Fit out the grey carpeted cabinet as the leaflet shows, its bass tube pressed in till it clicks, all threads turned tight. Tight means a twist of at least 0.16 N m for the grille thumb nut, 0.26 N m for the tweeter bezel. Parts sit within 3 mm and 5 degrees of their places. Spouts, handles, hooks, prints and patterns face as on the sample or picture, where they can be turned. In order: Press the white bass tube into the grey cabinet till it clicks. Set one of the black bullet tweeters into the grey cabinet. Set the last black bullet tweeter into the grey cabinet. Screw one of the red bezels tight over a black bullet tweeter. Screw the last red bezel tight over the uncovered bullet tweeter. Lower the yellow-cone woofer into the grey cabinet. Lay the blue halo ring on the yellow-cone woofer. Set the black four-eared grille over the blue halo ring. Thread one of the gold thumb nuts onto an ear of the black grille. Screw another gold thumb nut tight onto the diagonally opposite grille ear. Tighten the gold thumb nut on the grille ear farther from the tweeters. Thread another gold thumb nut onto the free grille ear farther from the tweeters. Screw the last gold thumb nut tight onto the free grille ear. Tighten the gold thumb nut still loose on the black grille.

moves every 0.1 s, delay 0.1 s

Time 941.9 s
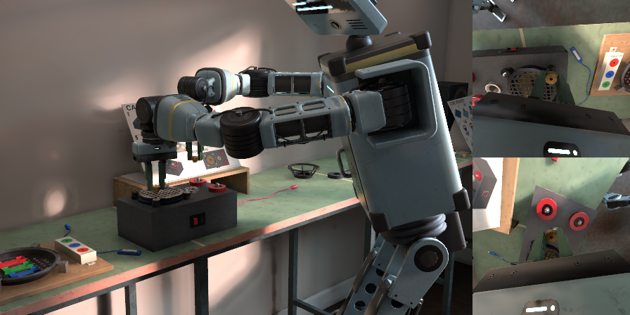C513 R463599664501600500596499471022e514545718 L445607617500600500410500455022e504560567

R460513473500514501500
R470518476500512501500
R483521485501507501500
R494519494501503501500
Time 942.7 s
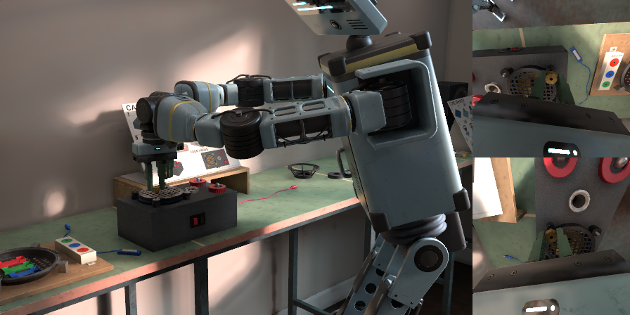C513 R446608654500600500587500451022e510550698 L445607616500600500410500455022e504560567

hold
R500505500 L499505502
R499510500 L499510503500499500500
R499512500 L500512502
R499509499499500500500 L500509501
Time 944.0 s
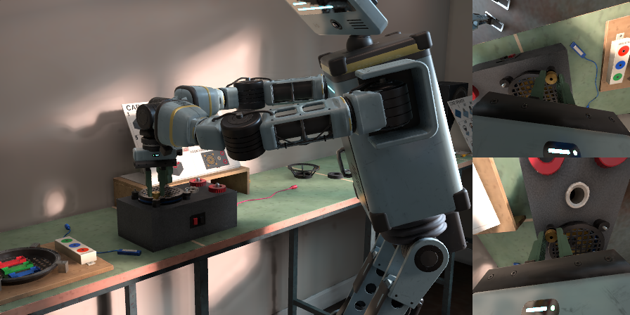C513 R446612654500600500565500424022e510552697 L445612617500600500401500489022e504561568

R500503500500553499500 L500503500500553499500
R500503500500553499500 L501503500500553499500
R500503500500552499500 L501503500499553499500
R500503500500553499500 L501503500499553499500
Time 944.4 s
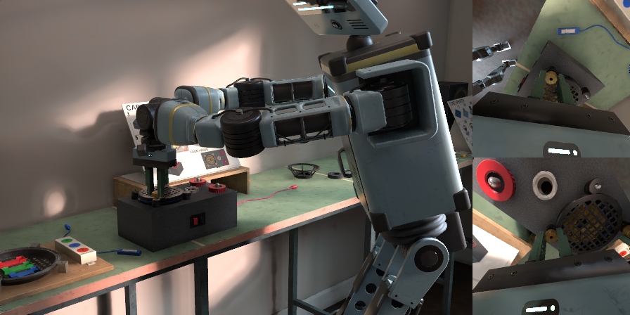C513 R446612654500600500495500400022e510553697 L445612617500600500420500560022e504559567

R500503501501553498500 L501503500500553499500
R500503501501553498500 L501503500500553499500
R500503501501553499500 L501503500500553499500
R500503501501553499500 L501503500499553499500
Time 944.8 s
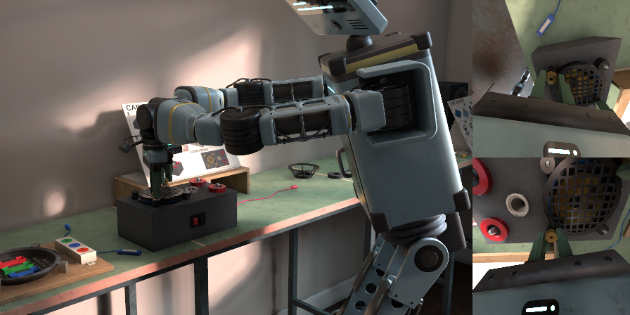C513 R446612654500600500427500432022e510553697 L445612617499600500485500599022e504558567

R500503501501553499500 L501503500499553499500
R500503501501553499500 L501503500499553499500
R501503502500553499500 L501503499500553499500
R501503502500553498500 L501503499500553499500
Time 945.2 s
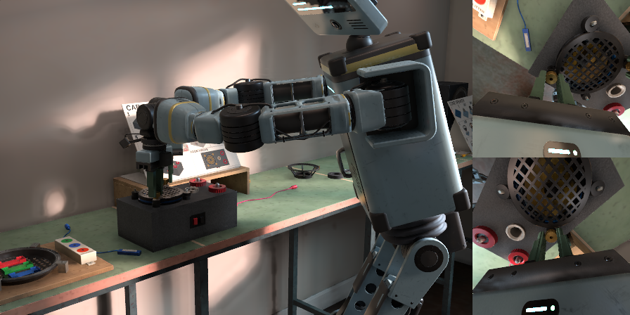C513 R446612654499600500400499502022e510553697 L445612617499600500559500581022e503557567

R501503502501549498500 L501503499499549499500
R501503502501532498500 L501503499499531499500
L500503499499512499500
R501503501500503499500
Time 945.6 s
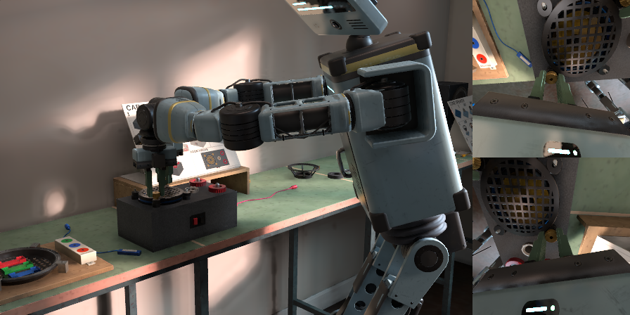C513 R446613654499600500417500555022e510553697 L445612617500600500593500538022e503556567

hold
L500502499500500500500
hold
hold
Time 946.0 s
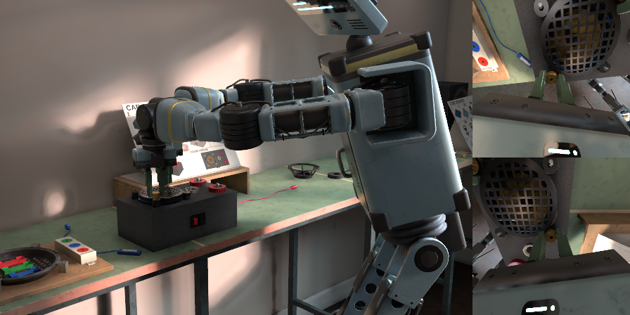C513 R446613654499600500417500556022e510553697 L445612617500600500593500537022e503556567

R501501502500492499510 L501502499500492500510
R501500502500481499500 L501501499500481500500
R501499501500467500500 L500500499500467500500
R501499500499456501500 L500499500500456500500
